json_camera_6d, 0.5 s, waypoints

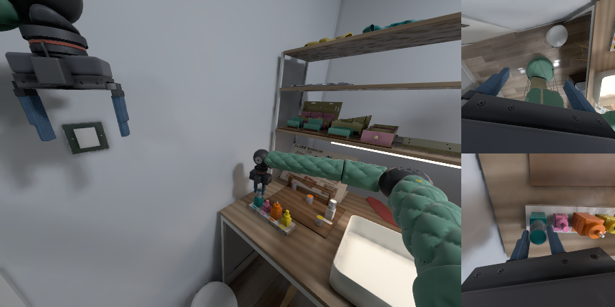R 161 215 866, 1 93 36, 80 21 -56, 34. L -268 -41 288, 0 94 35, 96 -9 26, 110. Base. Camera 627, 0 -94 -35
{"right": {"position": [0.161, 0.215, 0.866], "rotation": [0.599, -0.293, 0.745, 0.801, 0.211, -0.561], "gripper": 0.034}, "left": {"position": [-0.268, -0.041, 0.288], "rotation": [-0.275, -0.340, 0.900, 0.962, -0.094, 0.258], "gripper": 0.110}, "base": [0.000, 0.000, 0.000]}

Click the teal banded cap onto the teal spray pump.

{"right": {"position": [0.161, 0.219, 0.868], "rotation": [0.599, -0.291, 0.746, 0.801, 0.211, -0.561], "gripper": 0.049}, "left": {"position": [-0.268, -0.041, 0.288], "rotation": [-0.275, -0.338, 0.900, 0.962, -0.094, 0.258], "gripper": 0.110}, "base": [0.000, 0.000, 0.000]}
